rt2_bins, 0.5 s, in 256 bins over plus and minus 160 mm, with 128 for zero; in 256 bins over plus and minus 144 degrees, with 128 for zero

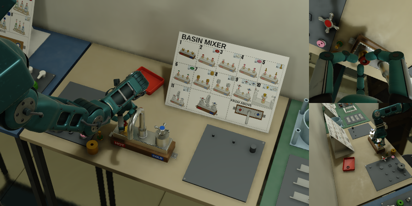R 543 66 88, 0 0 -100, 18 -98 0, 24, tips 0 -16 132, 19 11 137, -19 11 136. Base. Camera -328 -642 1383, 58 37 -73, 54 -84 0

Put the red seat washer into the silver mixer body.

0 128 128 113 128 128 128 240 128 128 128 128 128 128 128 128 128 128 128 128
